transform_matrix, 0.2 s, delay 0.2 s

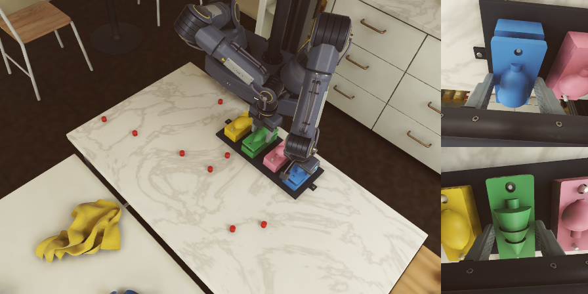R 317 161 932, -1 0 -100, 18 98 0, 57. L 356 349 929, -40 8 -91, -18 -98 0, 57. Base. Camera 1134 477 1956, -52 -31 -79, -57 82 5
right matrix: -0.984 0.178 -0.015 0.317 0.178 0.984 0.001 0.161 0.015 -0.001 -1.000 0.932; gripper: 0.057
left matrix: 0.899 -0.180 -0.400 0.356 -0.164 -0.984 0.076 0.349 -0.407 -0.003 -0.913 0.929; gripper: 0.057
base: 0.000 0.000 0.000

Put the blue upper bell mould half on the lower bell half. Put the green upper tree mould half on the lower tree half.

right matrix: -0.984 0.177 -0.012 0.317 0.177 0.984 -0.009 0.160 0.010 -0.011 -1.000 0.918; gripper: 0.070
left matrix: 0.899 -0.181 -0.399 0.356 -0.163 -0.984 0.077 0.349 -0.406 -0.004 -0.914 0.917; gripper: 0.070
